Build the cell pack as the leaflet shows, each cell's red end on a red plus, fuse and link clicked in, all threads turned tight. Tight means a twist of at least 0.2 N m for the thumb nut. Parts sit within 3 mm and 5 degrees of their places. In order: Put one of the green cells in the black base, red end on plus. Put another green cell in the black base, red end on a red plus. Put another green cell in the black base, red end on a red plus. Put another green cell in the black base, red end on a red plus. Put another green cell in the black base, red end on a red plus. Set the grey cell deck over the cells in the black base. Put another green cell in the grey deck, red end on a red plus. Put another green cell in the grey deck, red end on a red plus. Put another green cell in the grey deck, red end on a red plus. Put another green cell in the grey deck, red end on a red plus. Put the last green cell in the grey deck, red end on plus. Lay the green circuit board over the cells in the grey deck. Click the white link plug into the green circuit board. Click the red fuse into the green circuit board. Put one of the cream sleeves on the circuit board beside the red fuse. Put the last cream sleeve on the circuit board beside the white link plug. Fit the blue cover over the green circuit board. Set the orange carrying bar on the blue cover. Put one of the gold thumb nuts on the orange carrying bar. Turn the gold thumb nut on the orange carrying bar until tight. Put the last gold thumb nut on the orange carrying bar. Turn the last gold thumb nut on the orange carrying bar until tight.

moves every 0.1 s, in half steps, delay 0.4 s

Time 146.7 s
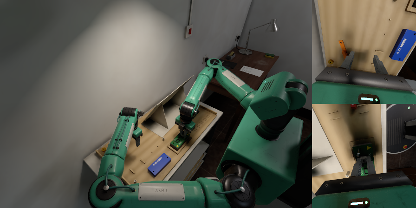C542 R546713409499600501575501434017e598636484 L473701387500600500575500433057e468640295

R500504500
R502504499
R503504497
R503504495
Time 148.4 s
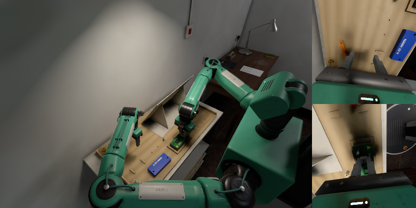C542 R545713408499600502576502435017e596635482 L473701387500600500575500433057e468640295

R501504504
R501504504
hold
R501504502
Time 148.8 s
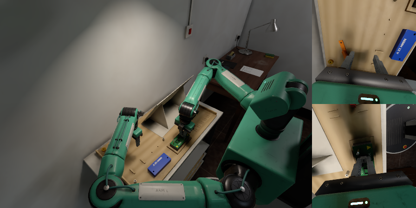C542 R545713408499600501575501434017e597636483 L473701387500600500575500434057e468640294

R499504498
hold
R499504498
R496504498
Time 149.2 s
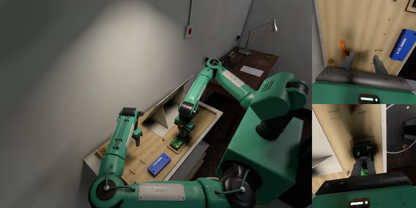C542 R545713409500600500575500434017e597636483 L473701387500600500575500433057e468640294

hold
R494504499
R493504498
R492502499
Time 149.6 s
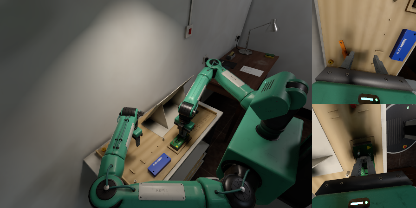C542 R545713409500600500575500434017e597636483 L473701387500600500575500433057e468640295

R489502499
R490504501
R493504501
R497502500499498506500
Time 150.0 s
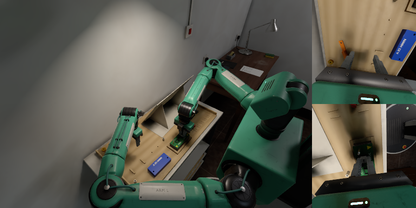C542 R545713409501600501575500434017e596636483 L473701387500600500575500433057e468640295

R501502502501496504500
R504502502500496503500
R507504502
R507504502500498500500
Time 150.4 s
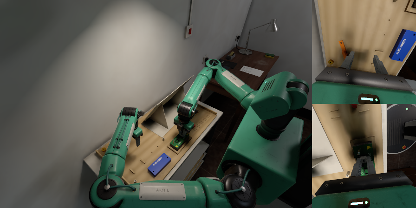C542 R545713409501600500575499434017e596636483 L473701387500600500575500433057e468640295

R506504501
R504504499
hold
R501504502
